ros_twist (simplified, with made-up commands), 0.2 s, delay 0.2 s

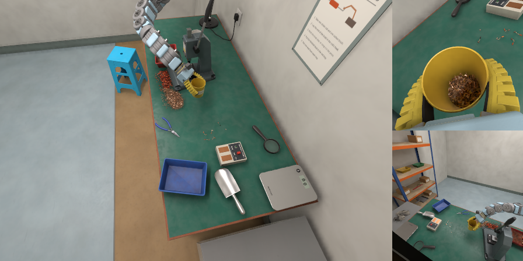R 678 84 122, 53 62 -58, 76 -65 0, 70. Base. Camera 1358 -115 844, -50 14 -85, 22 98 3

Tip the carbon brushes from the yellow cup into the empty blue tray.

twist: {linear: {x: 0.000, y: 0.000, z: 0.000}, angular: {x: 0.00, y: 0.00, z: 0.00}}
gripper: {position: 0.064}
cmd_vel: {linear: {x: 0.025, y: 0.000}, angular: {z: -0.01}}
